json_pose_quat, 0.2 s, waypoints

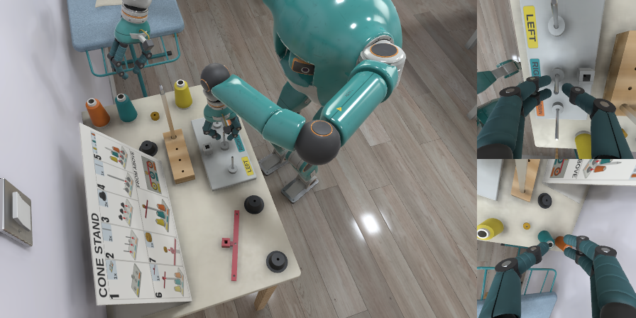R 593 -180 251, 37 4 -93, 93 5 37, 22, tips 0 -20 145, 12 19 146, -12 19 147. L 448 38 74, -3 7 -100, 91 -40 -5, 16, tips 0 17 145, 12 -16 147, -12 -15 146. Base. Camera 784 523 964, -31 -38 -87, -79 61 2
{"right": {"position": [0.593, -0.180, 0.251], "rotation": [0.121, 0.673, 0.715, 0.145], "gripper": 0.022, "thumb": [0.000, -0.020, 0.145], "index": [0.012, 0.019, 0.146], "middle": [-0.012, 0.019, 0.147]}, "left": {"position": [0.448, 0.038, 0.074], "rotation": [0.036, -0.838, -0.545, -0.006], "gripper": 0.016, "thumb": [0.000, 0.017, 0.145], "index": [0.012, -0.016, 0.147], "middle": [-0.012, -0.015, 0.146]}, "base": [0.000, 0.000, 0.000]}

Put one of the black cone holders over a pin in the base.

{"right": {"position": [0.611, -0.179, 0.232], "rotation": [0.108, 0.673, 0.720, 0.130], "gripper": 0.047, "thumb": [0.000, -0.034, 0.145], "index": [0.012, 0.033, 0.146], "middle": [-0.012, 0.033, 0.146]}, "left": {"position": [0.451, 0.040, 0.099], "index": [0.012, -0.017, 0.147], "middle": [-0.012, -0.016, 0.147]}}
